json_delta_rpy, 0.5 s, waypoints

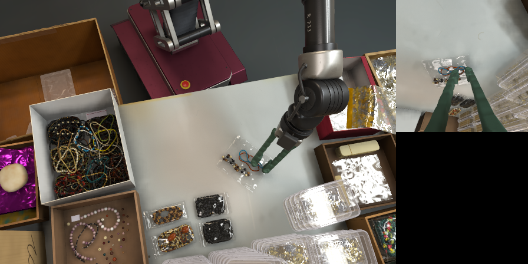R 786 -177 786, 16 -30 -94, 87 50 -1, 16. Camera 828 -460 1506, -26 23 -94, 48 87 8

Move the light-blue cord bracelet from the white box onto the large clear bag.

{"arm": {"position": {"x": 2.1, "y": 0.8, "z": 2.0}, "rotation": {"roll": 0.2, "pitch": -0.4, "yaw": 0.2}}}
